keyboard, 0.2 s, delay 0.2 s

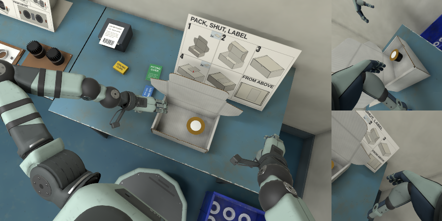R 280 708 94, 0 100 0, 58 0 82, 81, tips 13 -10 103, 18 89 104, 3 90 105, -11 90 102. L -60 853 268, 16 98 12, -99 15 4, 81, tips 13 16 100, 18 -95 101, 3 -96 103, -10 -96 99. Base. Camera 1777, -1 95 30, 100 1 0

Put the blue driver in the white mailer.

L> a21 f21 w22 k2 e7 j3
